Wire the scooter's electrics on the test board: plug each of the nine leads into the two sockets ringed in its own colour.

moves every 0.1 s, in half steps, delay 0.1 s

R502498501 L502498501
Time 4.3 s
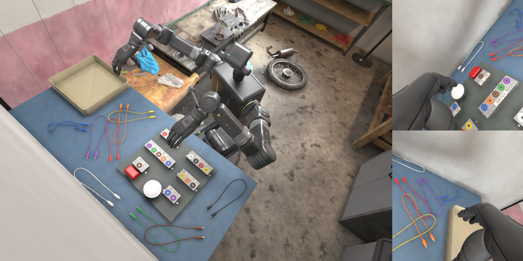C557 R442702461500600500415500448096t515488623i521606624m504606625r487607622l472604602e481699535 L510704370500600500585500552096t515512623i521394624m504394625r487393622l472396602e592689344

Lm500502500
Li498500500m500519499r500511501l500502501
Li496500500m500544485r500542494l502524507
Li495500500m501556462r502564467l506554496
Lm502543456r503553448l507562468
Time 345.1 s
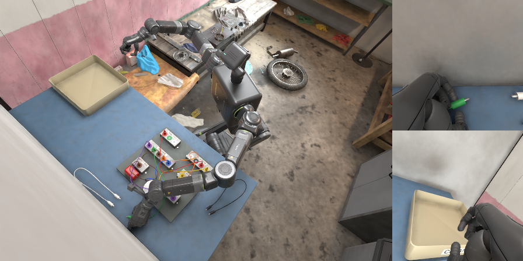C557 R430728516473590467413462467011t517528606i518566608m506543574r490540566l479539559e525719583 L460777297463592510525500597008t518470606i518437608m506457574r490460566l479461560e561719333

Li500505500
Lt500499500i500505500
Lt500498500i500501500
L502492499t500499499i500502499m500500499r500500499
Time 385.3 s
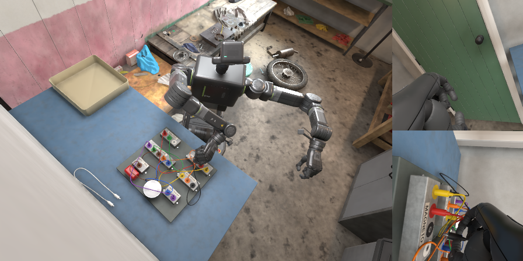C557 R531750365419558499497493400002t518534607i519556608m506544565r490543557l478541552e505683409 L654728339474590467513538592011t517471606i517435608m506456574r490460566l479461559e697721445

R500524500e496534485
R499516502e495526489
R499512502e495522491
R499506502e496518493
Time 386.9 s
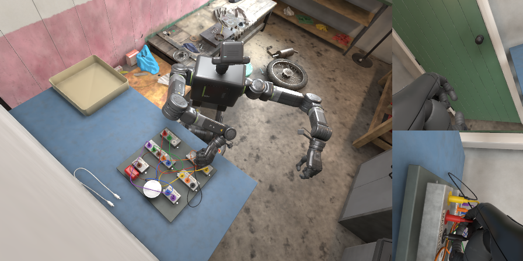C557 R533757365419559499497493400002t517534607i519556608m506545563r490543556l478542551e502698403 L654728339474591467513538592011t517471606i517435608m506456574r490460566l479461559e697721445

R497500503t503520488i504482488m500499501r500499501l501500501
R496502501t505528480i506475480
R496508501t505528479
R498512501t505528479i507475479r500500499
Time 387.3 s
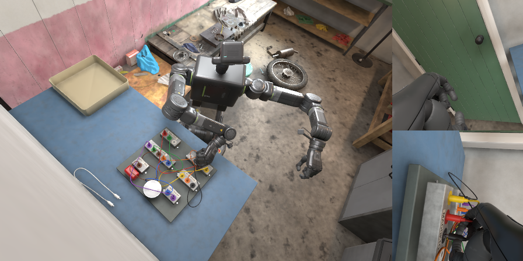C557 R533757365419558499497493400001t517534607i519555608m506544564r490542557l479542552e502698403 L654728339474590467513538592011t517471606i517435608m506456574r490460566l479461559e697721445

R499518502m500501499l500500499
R500522500t505528480
R500522500
R500524500i507474478r499501499e500524494
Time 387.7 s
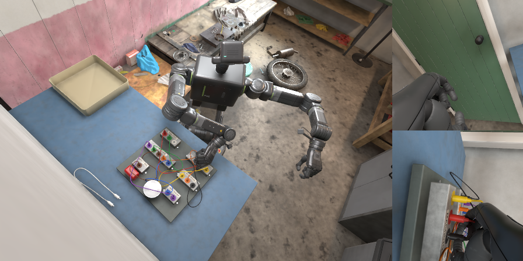C557 R533759365419559499496493400000t515535607i518556609m506545563r490542556l478542551e502699403 L654728339474590466513538592011t517471606i517435608m506456574r490460566l479461559e697721445

R500526500
R498528501
R498528501
R498524499
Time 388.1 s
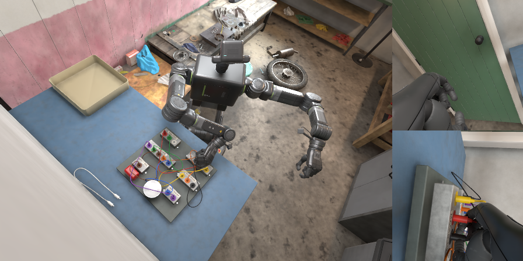C557 R533761365419559498496491400000t512536605i518556609m507545563r490543556l478542551e502702402 L654728340474590466513538592011t517471606i517435608m506456574r490460566l479461559e697721445

R498514499
R498506499
R498498499e505488503
R498490499e507482504
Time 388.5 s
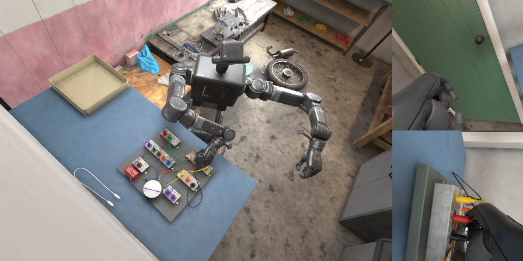C557 R533761365419559499496492400000t512536605i518556609m507545563r489543556l478542551e501702402 L654728339474590467513538592011t517471606i517435608m506456574r490460566l479461559e697721445

R500490500e509484504
R500492500
R500492500
hold
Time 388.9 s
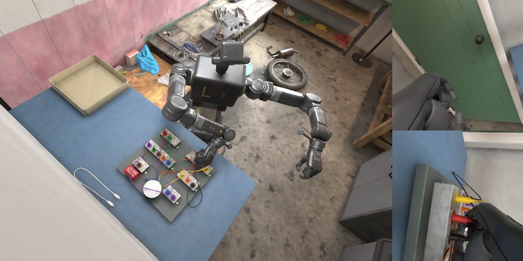C557 R533760365419559499497493400000t514536606i518556609m507545563r489543556l478542551e502700403 L654728339474591467513538592011t517471606i517435608m506456574r490460566l479461559e697721445

R499498502500500500500
hold
hold
hold
Rt508528479i507473477
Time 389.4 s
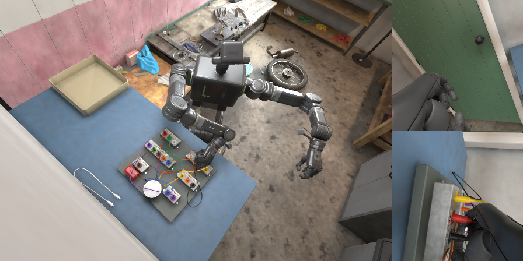C557 R533760365419559499496494400000t514536606i518556609m507545563r489543556l478542551e502700403 L654728339474591467513538592011t517471606i517435608m506456574r490460566l479461559e697721445

Rt506523485i505478483m500499501r500499502l500500501
Rt505510495i502492493m500498506r501497503l501498505
Rt503497500i499506498m500499508r500498508l501497506
Rt504493501i499510499m500501508r500498508l501498507
Rt503491502i498510500m500500504r500500507
Rt502493500m499500504r500500505
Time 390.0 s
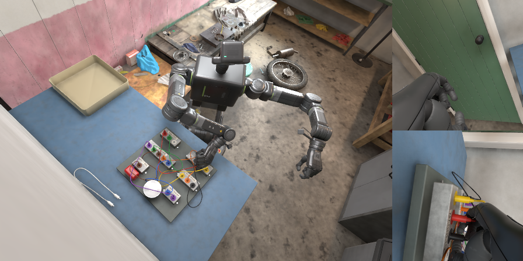C557 R533760365419559499496493400004t517533606i518560607m507544570r490540562l479539557e502699403 L654728339474590467513538592011t517471606i517435608m506456574r490460566l479461559e697721445

Rt500498499i500501500m499500504r500500504l500500501
Rt499501499m499500505
Rt499502500
hold
Rr500501500
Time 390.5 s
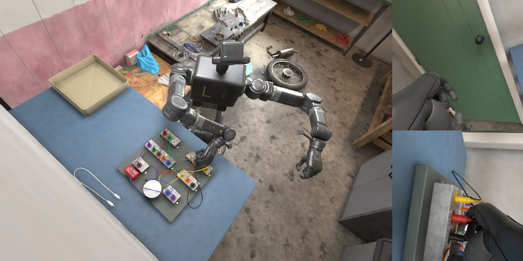C557 R533760365419559499497493400011t517529607i518566608m506544576r490540568l478539559e502699403 L654728339474590467513538592011t517471606i517435608m506456574r490460566l479461559e697721445

R497498503m500500501r500500499
R504482501499500498500
R512460499498502494500m501500500r500500499
R516430500496504487500r500500499e501458512
R515406500492508477500m500500498e496422530
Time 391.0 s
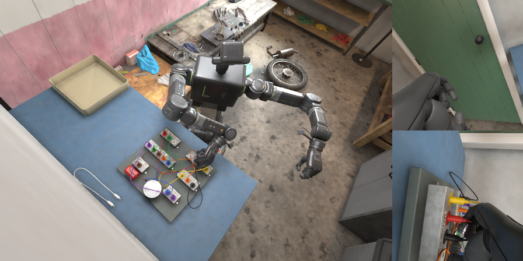C557 R535756365420560499496493400011t517529607i518566608m506543577r490540567l478539559e502698403 L654728339474591467513538592011t517471606i517435608m506456574r490460566l479461559e697721445

R490404494490510472500e482400547
R461418486491510467500e453418548
R427446475491512467500m500500499e420454541
R405476466491510469500
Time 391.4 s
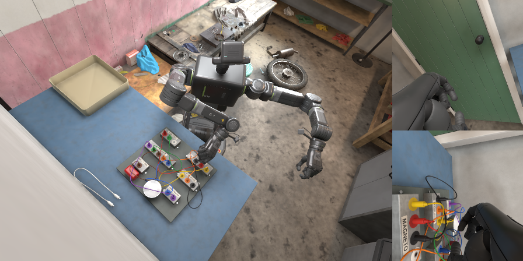C557 R535740364431572500489489401010t517529607i518565608m506543575r490540566l478539559e497680412 L654728339474590467513538592011t517471606i517435608m506456574r490460566l479461559e697721445

R396494461490510472500
R394498461490510472500
R396498462490510472500
R394498463490510472500
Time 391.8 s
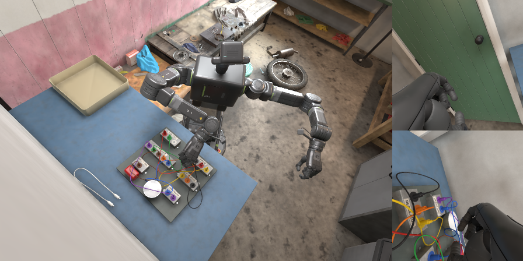C557 R514736354451587499477487403010t517529607i518565608m506543574r490540566l478539559e475682418 L653728339474591467513538592011t517471606i517435608m506456574r490460566l479461559e697721445

R396498462490510472500
R396500462490510472500
R394500463491508474500
R394500463491508474500
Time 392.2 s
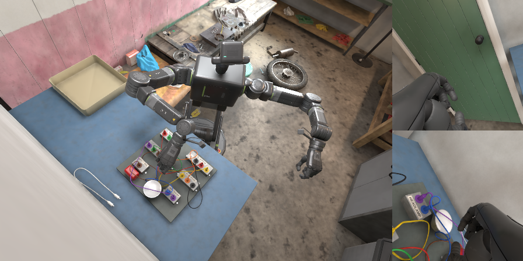C557 R492736345471596496467486407010t517529607i518565608m506543574r490540566l478539559e457690425 L654728339474590467513538592011t517471606i517435608m506456574r490460566l479461559e697721446

R396498462490510472500e457528533
R396500462490510472500
R394500463490510472500
R395502465490510472500
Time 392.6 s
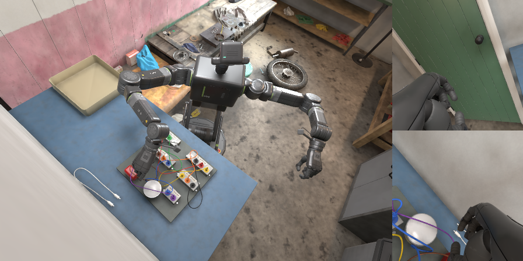C557 R474737338488599493459488409010t517529607i518565608m506543574r490540566l478539559e447697432 L654728339474591467513538592011t517471606i517435608m506456574r490460566l479461559e697721445

R399518466489510470500
R408538468489510470500e487540499
R422564474490510472500e489540499
R436580480490510472500
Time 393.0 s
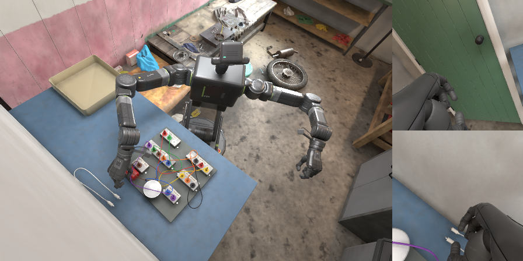C557 R451741328512598486450494414010t517529607i518565608m506543574r490540566l478539559e442705434 L654728339474591467513538592011t517471606i517435608m506456574r490460566l479461559e697721446

R455586488491510475500
R471574492492508479500
R484552496494506485500
R492536500497504490500
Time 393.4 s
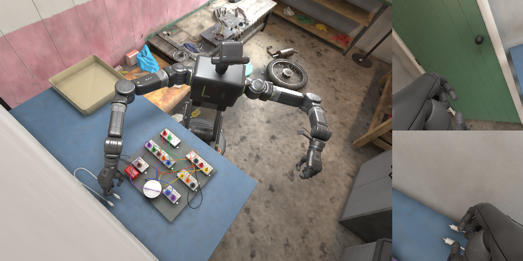C557 R441758324528594479444499417010t517529607i518565608m506543574r490540566l478539559e441715434 L653728339474591467513538592011t517471606i517435608m506456574r490460566l479461559e697721446

R499516502
hold
R501500502
hold
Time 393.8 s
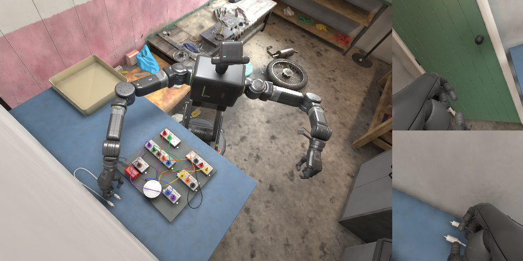C557 R441763324532592477442500418010t517529607i518565608m506543574r490540566l478539559e440718434 L653728339474591467513538592011t517471606i517435608m506456574r490460566l479461559e697721446

hold
hold
R495516491498498501500
R493534481498496501500
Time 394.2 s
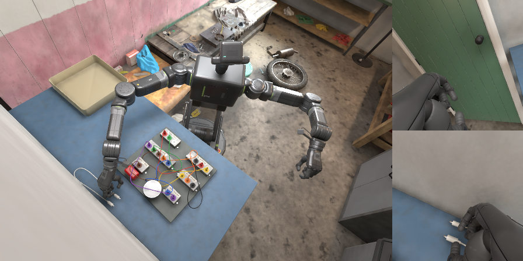C557 R440763323532592477442500418010t517529607i518565608m506543574r490540566l478539559e440718434 L653728339474591467513538592011t517471606i517435608m506456574r490460566l479461559e697721446

R494544485500496500500
R498540494
R501532502
R501524504
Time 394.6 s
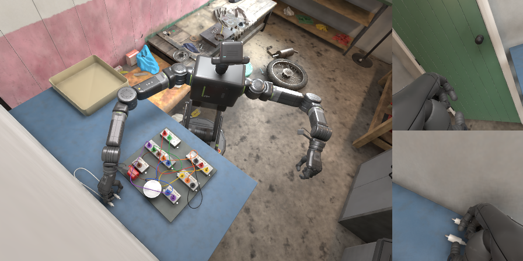C557 R440773320532592478444500417010t517529607i518565608m506543574r490540566l478539559e443722431 L653728339474591467513538592011t517471606i517435608m506456574r490460566l479461559e697721446

R499518504
R501512502
R501506502
hold
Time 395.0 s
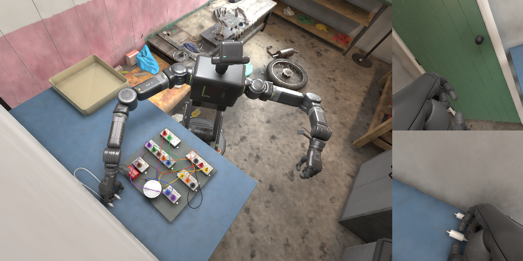C557 R440776321532592478444500417010t517529607i518565608m506543574r490540566l478539559e443724431 L653728339474591467513538592011t517471606i517435608m506456574r490460566l479461559e697721446

hold
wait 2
Rt500499500
R499500502
Re501494498
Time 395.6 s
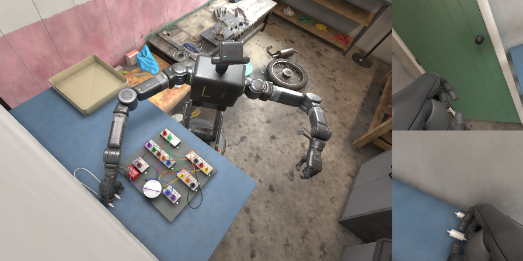C557 R440777321532592478444500417010t517529606i518565608m506543574r490540566l478539559e443725431 L654728339474591467513538592011t517471606i517435608m506456574r490460566l479461559e697721446

hold
hold
hold
R500496500t499504500i500495500
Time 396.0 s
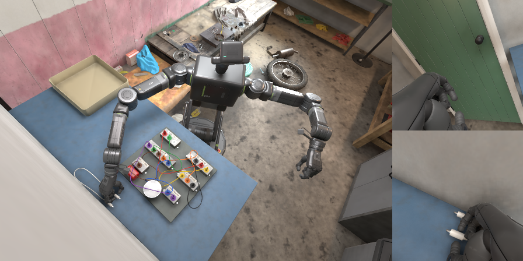C557 R440777321532592478444500417010t518529606i518565608m506543574r490540566l478539559e443724430 L654728339474591467513538592011t517471606i517435608m506456574r490460566l479461559e697721446

hold
R501494502t500504500
Rt500503500i500495500
R499496502i501495500
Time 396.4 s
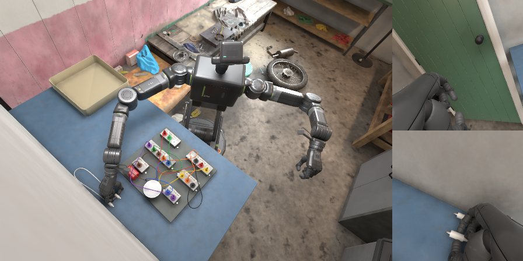C557 R440776321532592478444500417004t517533606i518561608m506543574r490540566l478539559e443724430 L653728339474591467513538592011t517471606i517435608m506456574r490460566l479461559e697721446

Rt500502500
Rt500498500i500499500
Rt501502498i501497498m500500499r500500499
R501492502t501506497i501494496m500500497r500500497l501500497
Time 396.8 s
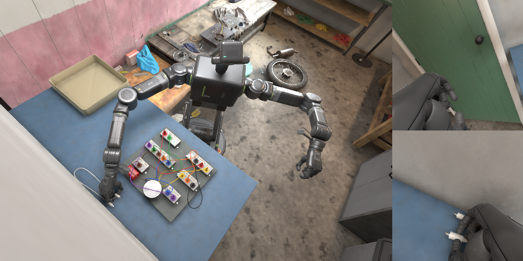C557 R440776321532592478444500417002t517533606i519558608m506543574r490540566l478539559e443724430 L653728339474591467513538592011t517471606i517435608m506456574r490460566l479461559e697721446

R499484502t501509496i501492495
R499472504m500500497r500500497
R496460507501496502500t501509496i502491496m500500497r500500497l501501497
R491440519502490508500m500500497r500500497
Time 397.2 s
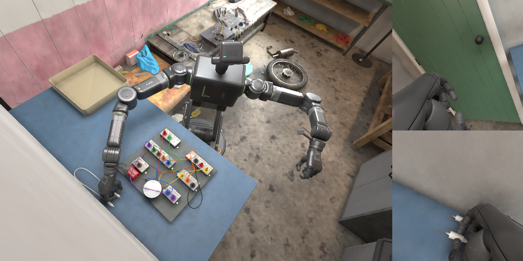C557 R440772321532592478444500417000t518535606i519557607m506543571r490540563l479539556e442722431 L653728339474591467513538592011t517471606i517435608m506456574r490460566l479461559e697721446

R484424531503486512500t501507497i502492497m500500497r500500497
R474418549504484513500t500504498i500495497m500500497r500500497l500500498
R467418561504482513500t500503498i500496497m500500497l500500498e472464549
R465418568504480513500t500504498m500500497r500501497
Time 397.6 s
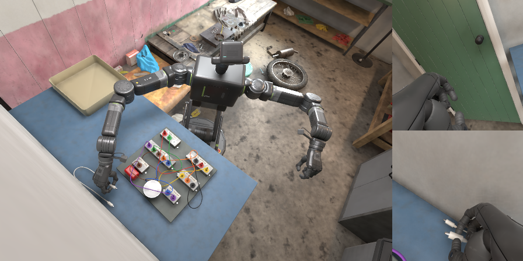C557 R435757329526595483453497412000t518535606i519556608m506543567r490540560l479540553e439717436 L654728339474591467513538592011t517471606i517435608m506456574r490460566l479461559e697721446

R465420570504480513500t500505497i500495497m500500497l500501498
R464420570504482515500t501506497i501494497m500501498
R462420571504482515500t501507497i501493497m500501498r500501499
R464418570502482516500t501508496i502492495l500501499
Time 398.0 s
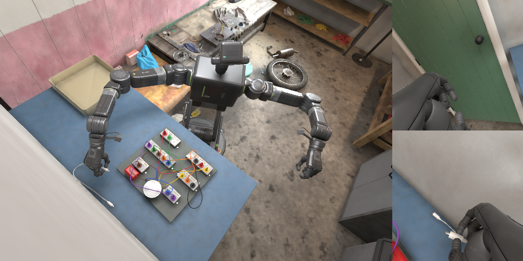C557 R428743341518598488465495407000t518535606i519556608m506544564r490541557l479541551e433711448 L653728339474591467513538592011t517471606i517435608m506456574r490460566l479461559e697721446

R465422570502484514500t501509496i502491495m500501499r499501499
R465420570502484514500r499501499e492478538
R464420570502484516500t501510496i501490495r499501499e494480537
R464420570500484516500t501509496i500491495r500502499e495480533
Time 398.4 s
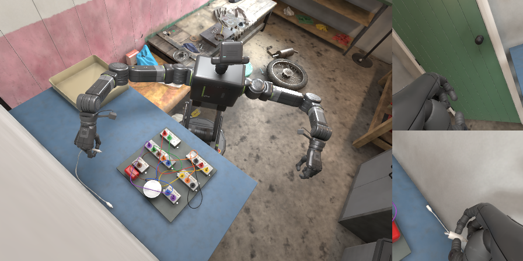C557 R419724358507599491479492403001t518535606i521556608m506545563r490542556l478542551e430707457 L653728339474591467513538592011t517471606i517435608m506456574r490460566l479461559e697721445

R464422570500486515500t500505498i499494497
R464420570500488515500t500504498i500495497
R465422570500488515500t500505498
R465420570500488516500t500506497i501494497
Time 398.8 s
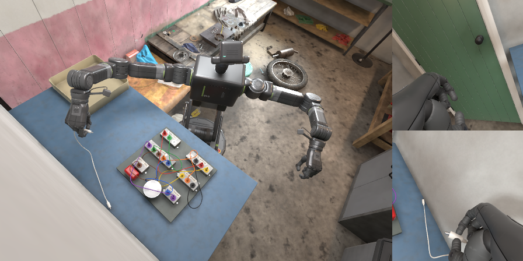C557 R410708373497599490490490401001t518535606i518556608m506545563r490543556l478542550e429704464 L653728339474591467513538592011t517471606i517435608m506456574r490460566l479461559e697721445

R464420570500490516500
R465418570500490516500t501507497
R465420570500492515500i502493496
R466420572500494515500t501508496i502492495e511460511
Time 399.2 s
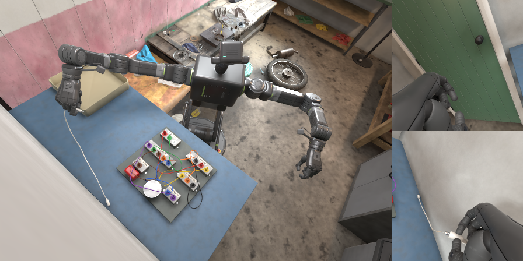C557 R402691387486598489499489401001t518535606i518556608m506545563r490543556l478542550e430699467 L653728339474591467513538592011t517471606i517435608m506456574r490460566l479461559e697721445

R470424571500494516500i502491495e514460513
R488436568500494521500t501509496e506476521
R514458556498494523500t501510495i501490494
R548496532500496521500
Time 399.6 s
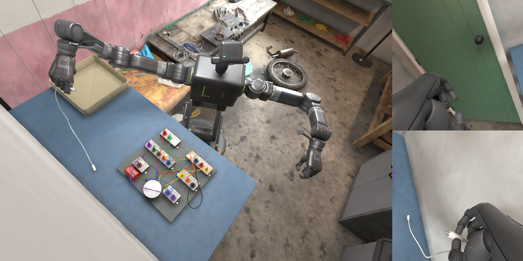C557 R397677401474596487505488401001t518535606i520556608m506545563r490543556l478542550e431692470 L653728339474591467513538592011t517471606i517435608m506456574r490460566l479461559e697721445

R577532508499498517500
R591556491500500515500
R598562487500502515500
R600562487499502513500
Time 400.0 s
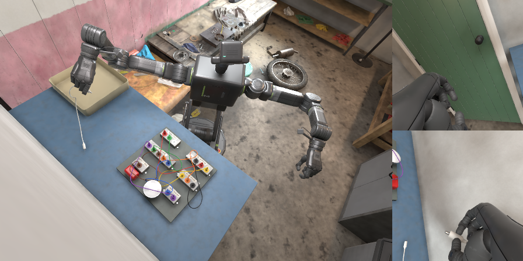C557 R412683403461591486507488401001t518535606i518556608m506545563r490543556l478542550e428702478 L653728339474591467513538592011t517471606i517435608m506456574r490460566l479461559e697721445

R600560487499502513500
R598560487499504513500
R598562487500504515500e500504500
R596562486500504515500e500496494
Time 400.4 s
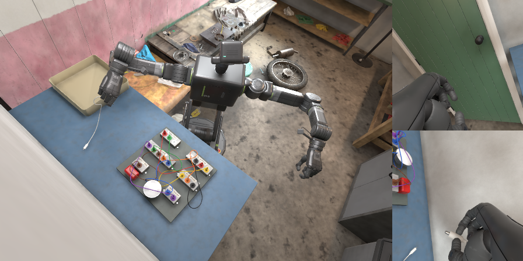C557 R433696401451586487506488401001t518535606i518556608m506545563r490543556l478542550e426708481 L653728339474591467513538592011t517471606i517435608m506456574r490460566l479461559e697721445

R596560486500506515500e501484483
R594562488502508514500
R592562489502508514500
R592564487502508514500
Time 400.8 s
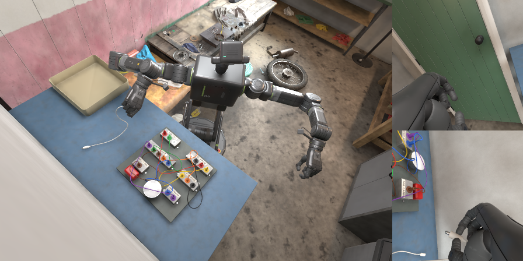C557 R452709398441580489503489401001t518535606i518556608m506545563r490543556l478542550e427705477 L653728339474591467513538592011t517471606i517435608m506456574r490460566l479461559e697721445

R594564486502508514500
R592564487502510514500e539442402
R592564487502510514500e560428394
R592564489502510514500e584414392
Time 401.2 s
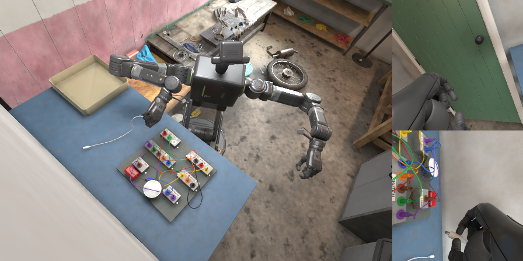C557 R472723396431573494497490401001t518535606i518556608m506545563r490543556l478542550e433695460 L653728339474591467513538592011t517471606i517435608m506456574r490460566l479461559e697721445

R592562489504510513500e609410391
R590562489504512513500e634416392
R586564488504512513500e651432400
R570566491503510512500e643454419
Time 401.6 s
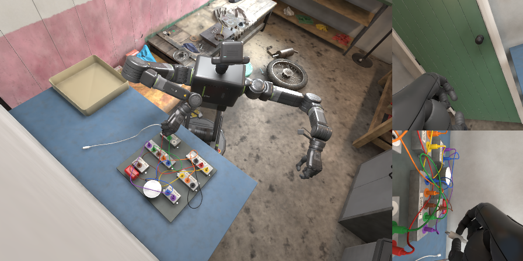C557 R491736394423564502490492401001t518535606i519556608m506545563r490543556l478542550e455677436 L654728339474591467513538592011t517471606i517435608m506456574r490460566l479461559e697721445

R550562494503510510500e627472440
R529546498502506506500e585490462
R513532501501504502500e552498477
R502516501t500508496i502491495e523500492
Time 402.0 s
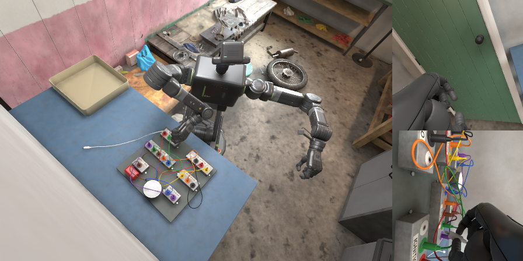C557 R501748393419559508485492401001t518535606i519556608m506545563r490543556l478542550e482671423 L654728339474591467513538592011t517471606i517435608m506456574r490460566l479461559e697721445

Rt499505497i501494496
Rt500504498i501495497
hold
Rl500500501
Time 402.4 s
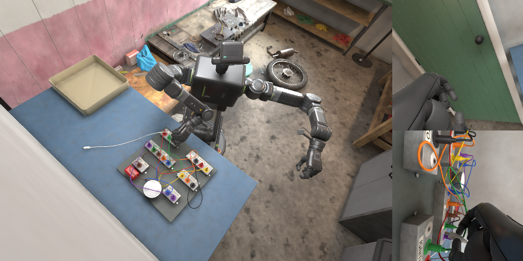C557 R501750392420559508484493402001t518534606i519556608m506545563r490543556l478542550e484670422 L654728339474591467513538592011t517471606i517435608m506456574r490460566l479461559e697721445

hold
hold
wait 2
R497512503
R495526504
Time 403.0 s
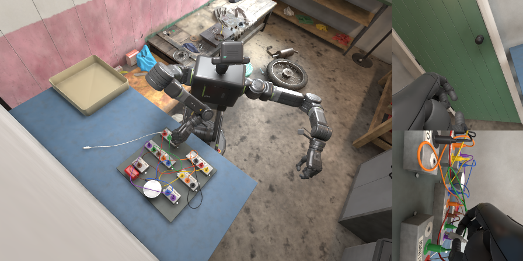C557 R501750392420559508484492402001t518534606i519556608m506545563r490544556l478542551e484670422 L654728339474591467513538592011t517471606i517435608m506456574r490460566l479461559e697721445

R495528504
R496522501
R499516502
R499510502
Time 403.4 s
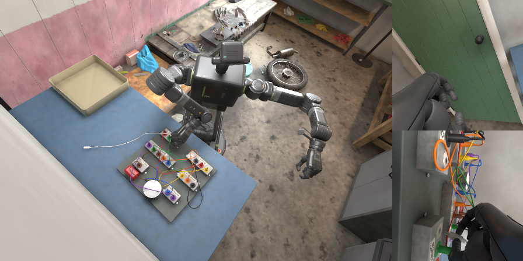C557 R500755393420559508484493401001t518534606i519556608m506545563r490544556l478542551e485674419 L654728339474591467513538592011t517471606i517435608m506456574r490460566l479461559e697721445

R501506502
R501506502
R504504501
R508500500
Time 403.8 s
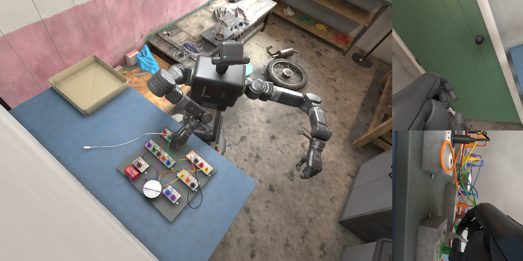C557 R501757393420559508484492402001t518534606i519556608m506545563r490544556l478542551e486675418 L654728339474591467513538592011t517471606i517435608m506456574r490460566l479461559e697721445

R513500501t500505498r500499500
R513500501t501506497i501494496
Rt501507497i501492496
R499500502
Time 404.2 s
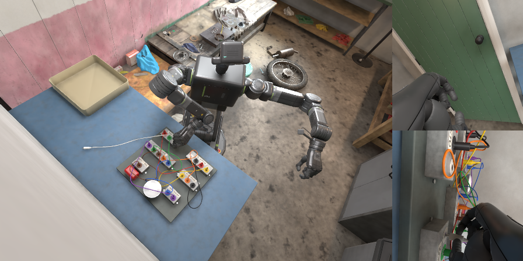C557 R503757392420559508484493402001t517534606i519556608m506545563r490543556l478542551e488676416 L654728339474591467513538592011t517471606i517435608m506456574r490460566l479461559e697721445

Rt501506498i502494497r500501500
Rt500505498i501495497
Rt501505498
Ri501494496
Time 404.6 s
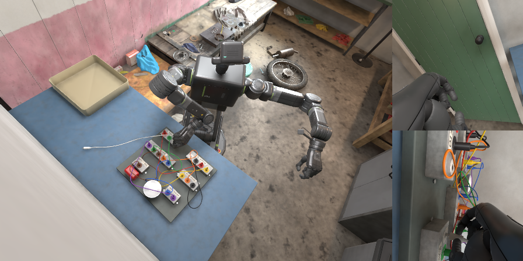C557 R503758392420559508484493402001t517535606i519556609m506545563r490543556l478542551e488676416 L654728339474591467513538592011t517471606i517435608m506456574r490460566l479461559e697721445

R499496502i501494496
R497484503
R494472502501500502500
R494468502
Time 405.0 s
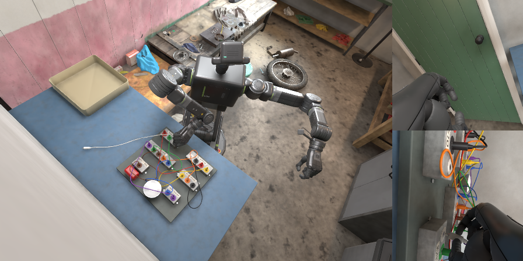C557 R503756392420559508485493401001t518534607i519556608m506545563r490544556l478542551e488675417 L654728339474591467513538592011t517471606i517435608m506456574r490460566l479461559e697721445

R493472504i501495497
R495482504500498500500
hold
R498498501500500500500
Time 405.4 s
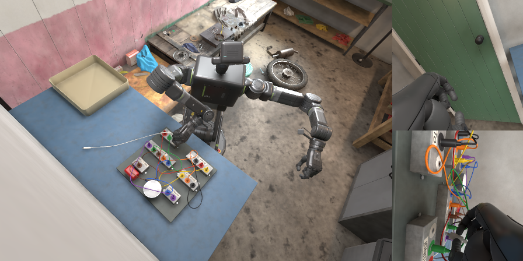C557 R502751393419558508485493401001t518534607i518556608m506545563r490544556l478542551e485672420 L654728339474590467513538592011t517471606i517435608m506456574r490460566l479461559e697721445

hold
R499498502
hold
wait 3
R494508502
